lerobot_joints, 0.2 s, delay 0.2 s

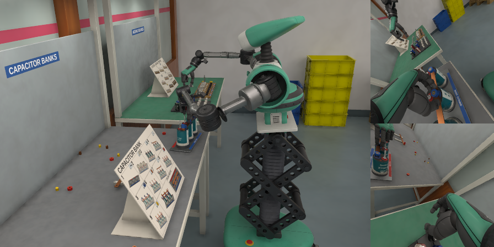R joints 113 77 -109 70 124 -65 -56, 524 -497 223, 1 0 -100, 76 65 1, 16, tips 15 25 124, 15 69 125, 6 44 74, -10 40 66, -21 39 59. L joints 71 29 -71 99 83 -64 -23, 442 -53 141, -1 -1 -100, -7 100 -1, 27, tips 15 -26 124, 24 -68 125, 6 -68 125, -10 -40 65, -22 -39 59. Torso joints 265. Base. Camera 134 1675 784, 18 -92 -36, -98 -18 -3
{"right_j1.pos": 112.6, "right_j2.pos": 77.1, "right_j3.pos": -108.9, "right_j4.pos": 69.6, "right_j5.pos": 124.2, "right_j6.pos": -64.8, "right_j7.pos": -55.8, "right_grip.pos": 17, "right_thumb_x.pos": 15.3, "right_thumb_y.pos": 25.2, "right_thumb_z.pos": 124.1, "right_index_x.pos": 15.2, "right_index_y.pos": 69.1, "right_index_z.pos": 125.2, "right_middle_x.pos": 6.3, "right_middle_y.pos": 43.7, "right_middle_z.pos": 74.2, "right_ring_x.pos": -9.7, "right_ring_y.pos": 40.1, "right_ring_z.pos": 66.0, "right_little_x.pos": -21.2, "right_little_y.pos": 39.3, "right_little_z.pos": 59.1, "left_j1.pos": 70.5, "left_j2.pos": 28.8, "left_j3.pos": -71.5, "left_j4.pos": 98.7, "left_j5.pos": 83.5, "left_j6.pos": -63.8, "left_j7.pos": -23.3, "left_grip.pos": 28, "left_thumb_x.pos": 15.2, "left_thumb_y.pos": -26.3, "left_thumb_z.pos": 123.9, "left_index_x.pos": 23.8, "left_index_y.pos": -68.1, "left_index_z.pos": 125.2, "left_middle_x.pos": 6.3, "left_middle_y.pos": -68.1, "left_middle_z.pos": 125.0, "left_ring_x.pos": -9.7, "left_ring_y.pos": -40.3, "left_ring_z.pos": 65.1, "left_little_x.pos": -21.6, "left_little_y.pos": -39.2, "left_little_z.pos": 58.7, "t1.pos": 264.8, "forward.pos": 0.0, "left.pos": 0.0, "turn_left.pos": 0.0}

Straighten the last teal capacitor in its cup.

{"right_j1.pos": 112.6, "right_j2.pos": 77.2, "right_j3.pos": -108.9, "right_j4.pos": 69.6, "right_j5.pos": 124.2, "right_j6.pos": -64.8, "right_j7.pos": -55.8, "right_grip.pos": 17, "right_thumb_x.pos": 15.1, "right_thumb_y.pos": 25.0, "right_thumb_z.pos": 124.1, "right_index_x.pos": 15.0, "right_index_y.pos": 68.9, "right_index_z.pos": 125.2, "right_middle_x.pos": 6.1, "right_middle_y.pos": 43.9, "right_middle_z.pos": 73.7, "right_ring_x.pos": -9.8, "right_ring_y.pos": 40.1, "right_ring_z.pos": 65.5, "right_little_x.pos": -21.0, "right_little_y.pos": 39.3, "right_little_z.pos": 59.2, "left_j1.pos": 70.6, "left_j2.pos": 28.2, "left_j3.pos": -71.9, "left_j4.pos": 98.3, "left_j5.pos": 82.8, "left_j6.pos": -63.8, "left_j7.pos": -23.1, "left_grip.pos": 19, "left_thumb_x.pos": 15.2, "left_thumb_y.pos": -30.3, "left_thumb_z.pos": 123.9, "left_index_x.pos": 23.8, "left_index_y.pos": -63.1, "left_index_z.pos": 125.2, "left_middle_x.pos": 6.3, "left_middle_y.pos": -64.1, "left_middle_z.pos": 124.9, "left_ring_x.pos": -9.7, "left_ring_y.pos": -40.4, "left_ring_z.pos": 65.4, "left_little_x.pos": -20.6, "left_little_y.pos": -39.3, "left_little_z.pos": 59.7, "t1.pos": 264.8, "forward.pos": 0.1, "left.pos": -0.1, "turn_left.pos": 0.0}
